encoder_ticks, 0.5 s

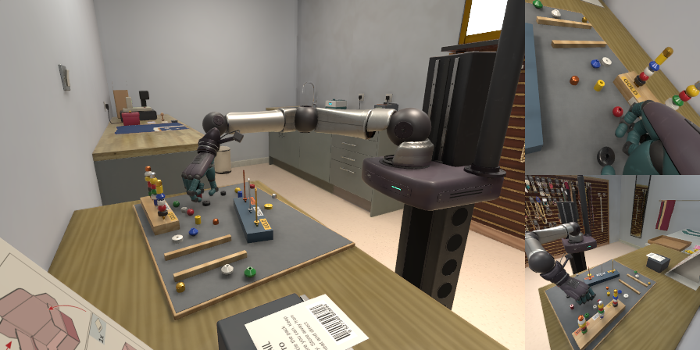R joints 56 89 91 69 -63 63 -36, 652 -109 26, -7 8 -99, 71 70 0, 23, tips 17 20 106, 16 74 108, 6 44 74, -10 40 66, -21 39 59. Torso joints 660. Base. Camera 704 667 334, -27 -92 -30, -96 29 -2
2689,3056,3082,2834,1330,2767,1637,23,17,20,106,16,74,108,6,44,74,-10,40,66,-21,39,59,660,0,0,2048

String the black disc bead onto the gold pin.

2689,3073,3066,2831,1326,2750,1625,14,18,25,106,17,64,107,7,43,74,-10,41,65,-21,39,59,660,0,0,2048
